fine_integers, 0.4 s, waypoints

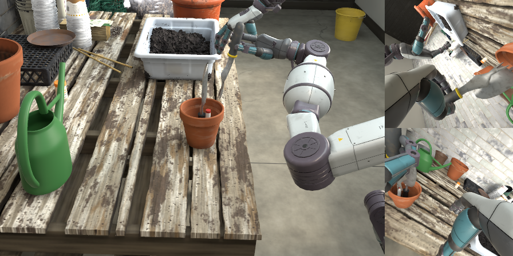R 677 -458 257, 0 0 -100, 100 0 0, 119, tips 21 -14 152, 30 130 154, 6 130 155. L 703 -239 361, 93 33 19, -33 94 1, 24, tips 22 -36 153, 29 -80 154, 6 -81 154. Camera 830 1143 888, 1 -85 -52, -100 -2 2
67685,-45798,25709,-22215,-22208,-7,11900,2126,-1354,15192,2996,12955,15362,572,13023,15452,70259,-23857,36059,-2281,13690,2917,2403,2173,-3624,15255,2938,-8031,15391,555,-8105,15406

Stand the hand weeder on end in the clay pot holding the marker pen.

67680,-45789,25718,-22213,-22207,-11,11900,2125,-1353,15192,2996,12954,15362,572,13023,15453,72734,-23240,25916,-2263,14067,2917,957,2144,-5136,14852,2998,-7230,15150,601,-7533,15199
